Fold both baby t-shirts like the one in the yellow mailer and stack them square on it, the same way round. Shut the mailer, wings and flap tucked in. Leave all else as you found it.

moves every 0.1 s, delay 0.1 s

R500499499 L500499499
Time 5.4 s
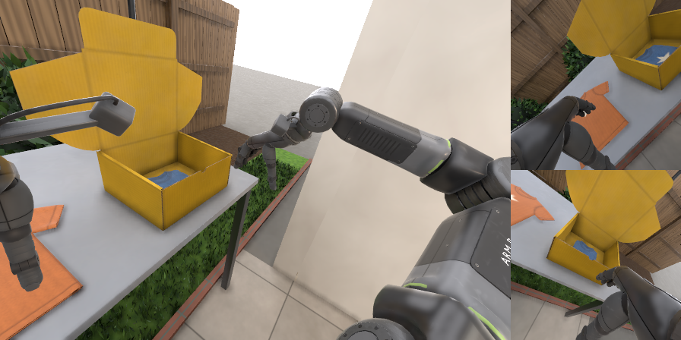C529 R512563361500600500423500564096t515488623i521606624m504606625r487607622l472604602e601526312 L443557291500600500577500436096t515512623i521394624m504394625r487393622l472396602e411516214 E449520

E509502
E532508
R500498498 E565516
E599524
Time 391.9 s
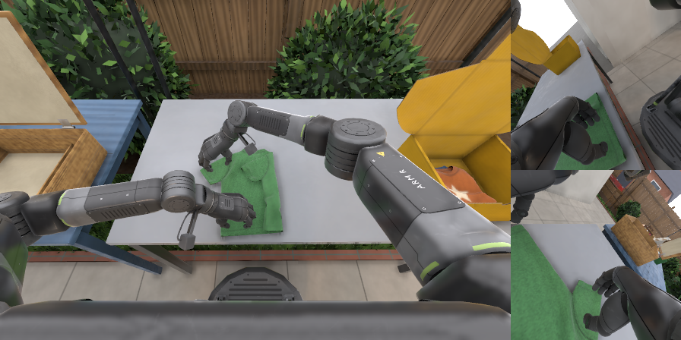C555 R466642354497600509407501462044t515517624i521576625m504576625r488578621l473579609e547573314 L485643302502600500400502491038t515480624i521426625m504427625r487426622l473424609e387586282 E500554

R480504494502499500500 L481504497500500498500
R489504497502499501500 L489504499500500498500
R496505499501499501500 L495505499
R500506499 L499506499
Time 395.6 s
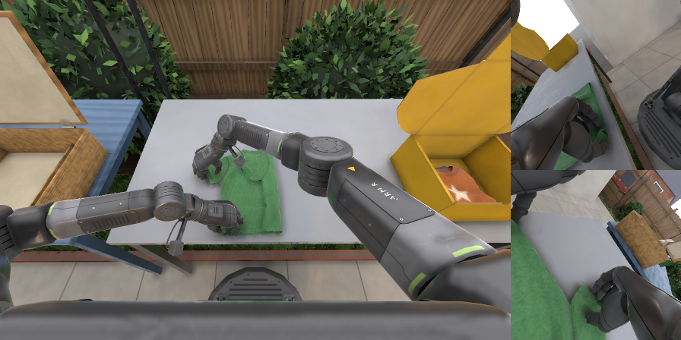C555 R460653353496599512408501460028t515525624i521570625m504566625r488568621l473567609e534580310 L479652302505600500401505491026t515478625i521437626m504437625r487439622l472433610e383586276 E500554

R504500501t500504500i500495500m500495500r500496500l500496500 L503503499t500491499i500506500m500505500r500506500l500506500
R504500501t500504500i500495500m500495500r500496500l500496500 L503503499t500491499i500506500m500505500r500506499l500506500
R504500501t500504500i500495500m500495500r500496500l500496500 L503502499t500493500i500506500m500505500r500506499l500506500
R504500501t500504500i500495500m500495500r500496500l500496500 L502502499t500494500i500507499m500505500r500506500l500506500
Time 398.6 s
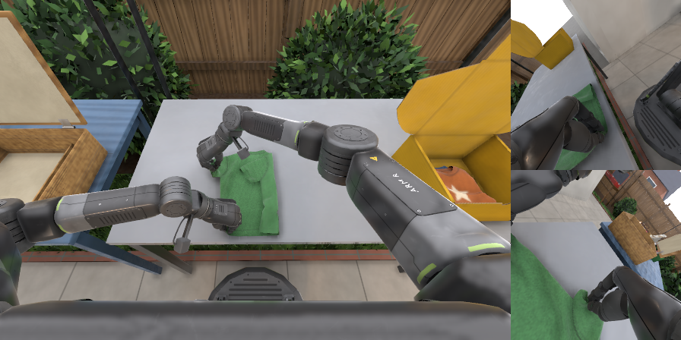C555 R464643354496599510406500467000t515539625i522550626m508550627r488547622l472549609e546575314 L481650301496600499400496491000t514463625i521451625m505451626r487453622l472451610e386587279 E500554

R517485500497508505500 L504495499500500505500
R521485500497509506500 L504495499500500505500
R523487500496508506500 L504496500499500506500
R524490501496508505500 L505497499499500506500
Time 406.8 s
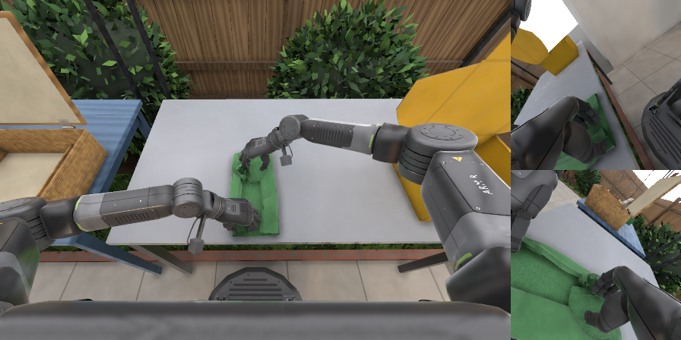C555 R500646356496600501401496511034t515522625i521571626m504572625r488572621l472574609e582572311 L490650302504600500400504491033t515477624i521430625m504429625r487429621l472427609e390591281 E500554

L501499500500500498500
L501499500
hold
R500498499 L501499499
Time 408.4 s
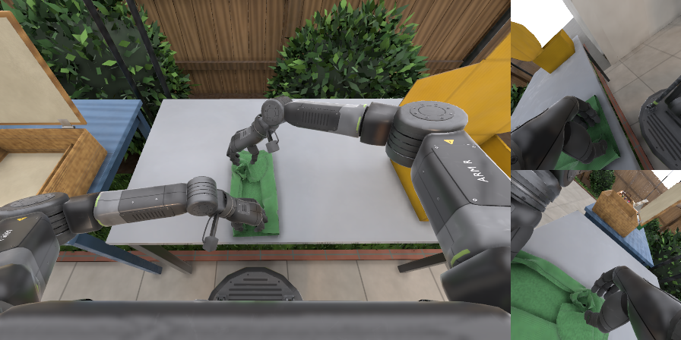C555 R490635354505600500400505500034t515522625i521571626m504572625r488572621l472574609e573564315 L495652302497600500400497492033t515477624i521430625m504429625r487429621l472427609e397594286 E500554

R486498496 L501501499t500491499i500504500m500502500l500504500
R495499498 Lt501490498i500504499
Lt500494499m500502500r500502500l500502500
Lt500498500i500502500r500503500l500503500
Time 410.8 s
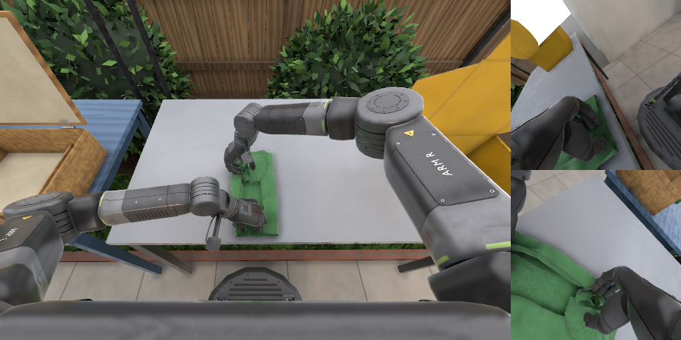C555 R492645353538593505407538500041t515519625i521575626m504575625r488576621l472577609e557560318 L496652302495600500400495492024t515472624i521434625m504432625r487438621l472436609e398594287 E500554

R515496499500497500500
R515497499500496500500e514495499
R516498499500496500500e513495499
R517498498500496500500
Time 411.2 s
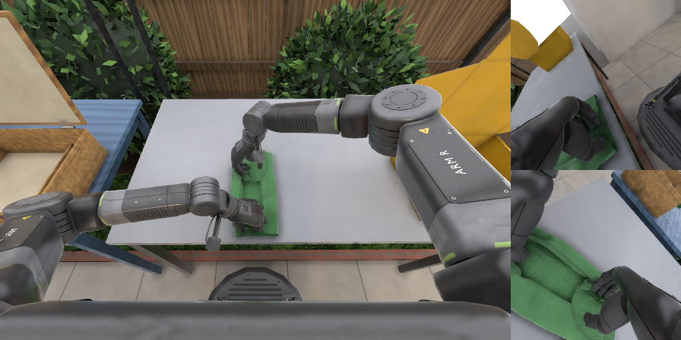C555 R497644353537593507407537496041t515519625i521575626m504575625r488576621l472577609e563559318 L496652302495600500400495492024t515472624i521434625m504432625r487438621l472436609e398594287 E500554

R517498498500496500500
R518499498500496500500
R517499498500497501500
R517498498500498502500
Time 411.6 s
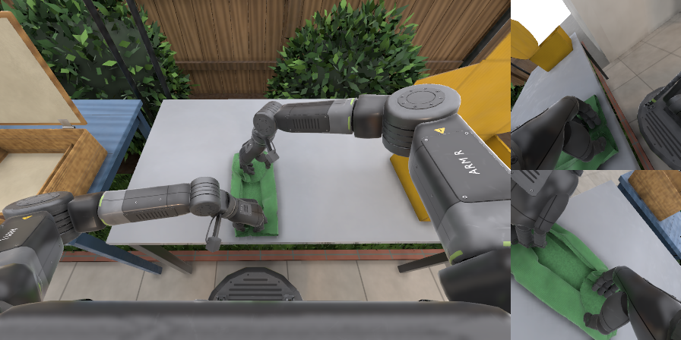C555 R505644352536593510408537490041t515519625i521575626m504575625r488576621l472577609e569558317 L495652302495600500400495492024t515472624i521434625m504433625r487438621l472436609e398594287 E500554

R515494498499498504500
R515489498499499505500
R514485498499500506500
R513481498499500506500
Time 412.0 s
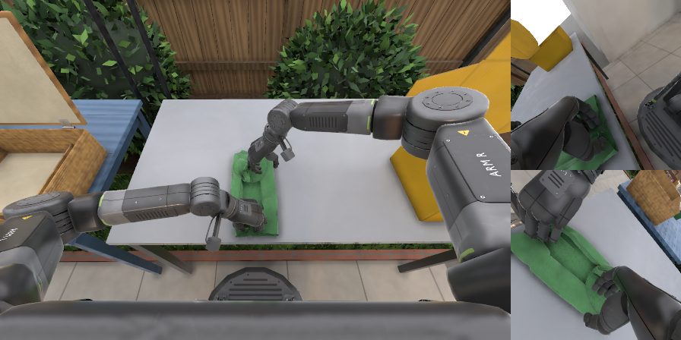C555 R510641352531594510406532488041t515519625i521575626m504575625r488576621l472577609e578558315 L495652302495600500400495492024t515472624i521434625m504433625r487438621l472436609e398594287 E500554

R510483499499499505500e517493495
hold
R501497499500500501500
R500499499
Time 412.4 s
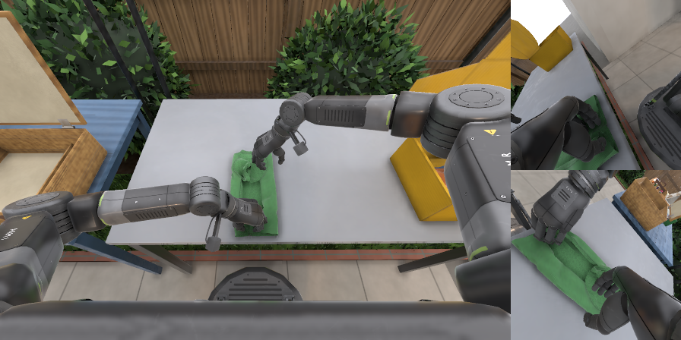C555 R514636352525596509404526487041t515519625i521575626m504575625r488576621l472577609e584555313 L495652302495600500400495492024t515472624i521434625m504433625r487438621l472436609e398594287 E500554

hold
R497498500500501500500
R490496500500502501500
R484495501500503502500
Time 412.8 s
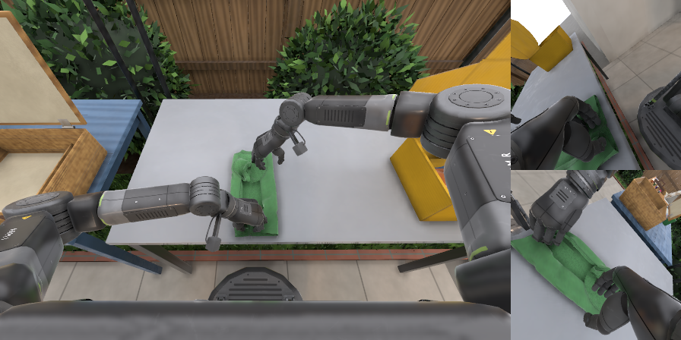C555 R513635352524597509404525488041t515519625i521575626m504575625r488576621l472577609e584555313 L495652302495600500400495492024t515472624i521434625m504433625r487438621l472436609e398594287 E500554

R480495501500504502500
R478495501500505502500
R476496501500505503500
R476498502500505502500e482499505
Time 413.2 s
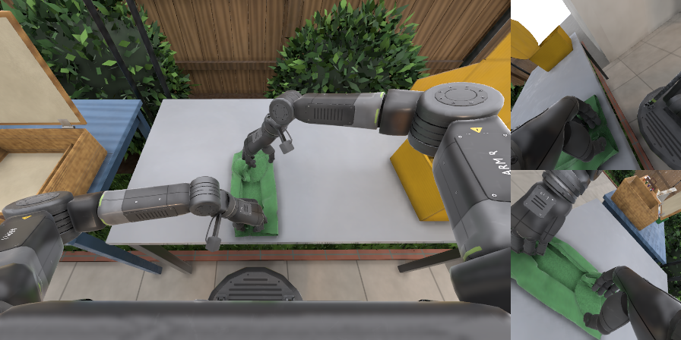C555 R504634353522597507403522494041t515519625i521575626m504575625r488576621l472577609e580556315 L495652302495600500400495492024t515472624i521434625m504433625r487438621l472436609e398594287 E500554

R476501501500505501500e480499505
R477502501500504501500e481501504
R478504501500503501500
R481506501500503500500
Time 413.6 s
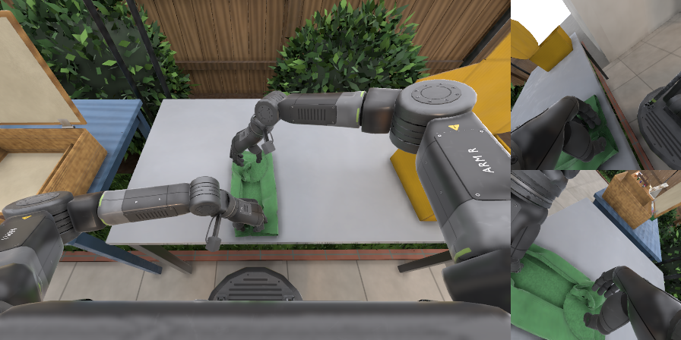C555 R495634353521598505402521500041t515519625i521575626m504575625r488576621l472577609e572556317 L495652302495600500400495492024t515472624i521434625m504433625r487438621l472436609e398594287 E500554

R483507500500503500500
R488505500501502500500
R494501500501501500500
hold
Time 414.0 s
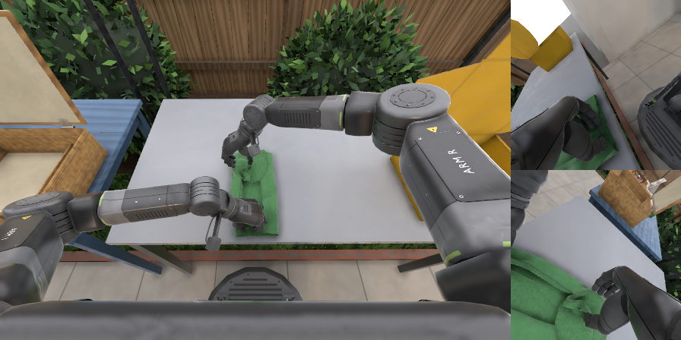C555 R488637354521598504402521504041t515519625i521575626m504575625r488576621l472577609e565558318 L496652302495600500400495492024t515472624i521434625m504433625r487438621l472436609e398594287 E500554

R501499499
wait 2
R504504499500500497500
R507510499500500494500
R507512499500501493500
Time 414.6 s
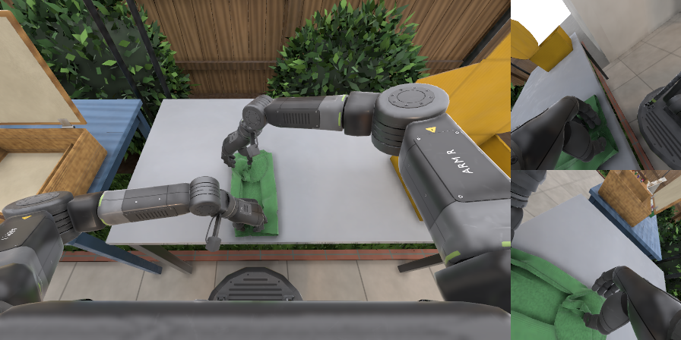C555 R488637354521598505402521504041t515519625i521575626m504575625r488576621l472577609e564558318 L495652302495600500400495492024t515472624i521434625m504433625r487438621l472436609e398594287 E500554

R506511499500501494500
R505510499500500495500
R504510499500500497500
R503509499500500497500
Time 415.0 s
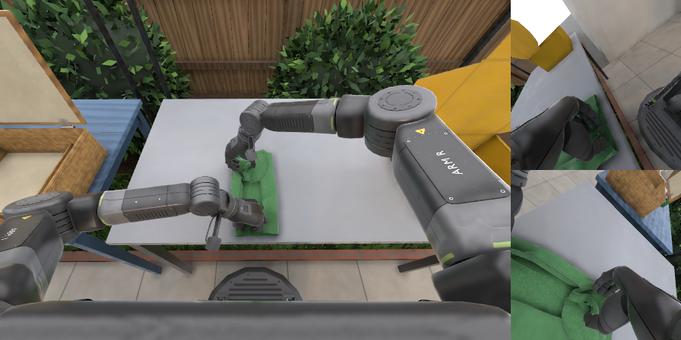C555 R491643354531595504405531505041t515519625i521575626m504575625r488576621l472577609e561559318 L496652302495600500400495492024t515472624i521434625m504433625r487438621l472436609e398594287 E500554

R503507500
R505502500
R508500499500498501500e506497500
R511498500500498502500
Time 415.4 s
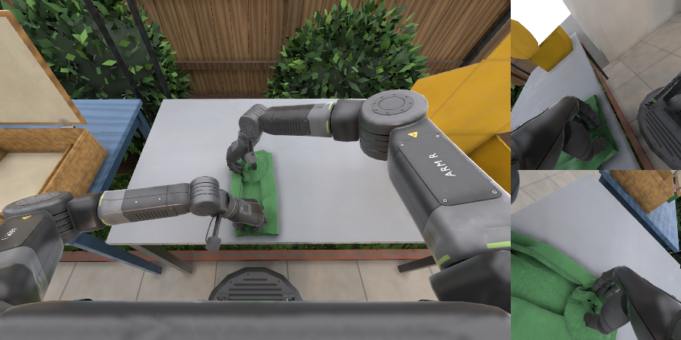C555 R493646354534594504406534505041t515519625i521575626m504575625r488576621l472577609e560561318 L496652302495600500400495492024t515472624i521434625m504433625r487438621l472436609e399594287 E500554

R512498501500498502500
R512498501500498502500
R513499500500498503500
R513499500500498503500
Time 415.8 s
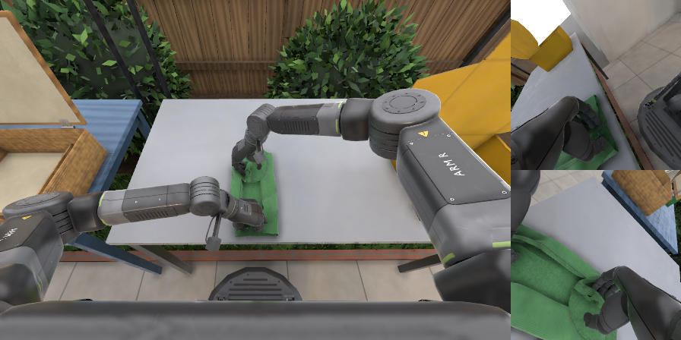C555 R497646355531595505405531502041t515519625i521575626m504575625r488576621l472577609e565561317 L495652302495600500400495492024t515472624i521434625m504433625r487438621l472436609e398594287 E500554

R513499500500498503500
R513499500500498503500
R514499500500499503500
R514499500500499503500
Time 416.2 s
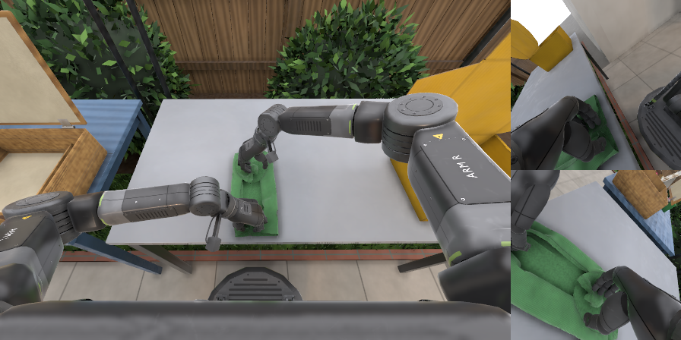C555 R501646355527596506404527499041t515519625i521575626m504575625r488576621l472577609e571562316 L495652302495600500400495492024t515472624i521434625m504433625r487438621l472436609e398594287 E500554

R514499500500498504500
R514500501500498504500
R515500501500498503500
R515500500500498503500
